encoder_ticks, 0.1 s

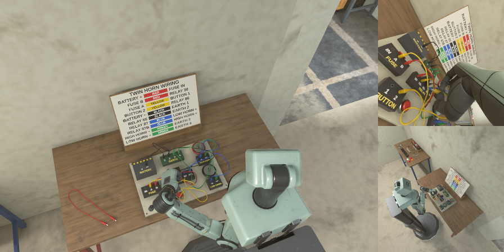R joints -52 -6 130 -58 -107 20, 409 122 151, 9 -53 -84, 99 -7 15, 0, tips 23 43 129, 26 65 131, 8 54 76, -14 51 67. Torso joints 690. Base. Camera -178 327 1574, 51 -22 -83, -35 -94 3
1457,1981,3528,1389,830,2274,0,23,43,129,26,65,131,8,54,76,-14,51,67,690,0,0,2048

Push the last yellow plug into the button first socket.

1398,1997,3465,1408,843,2269,0,24,52,124,27,56,126,8,54,76,-14,51,68,690,0,0,2048
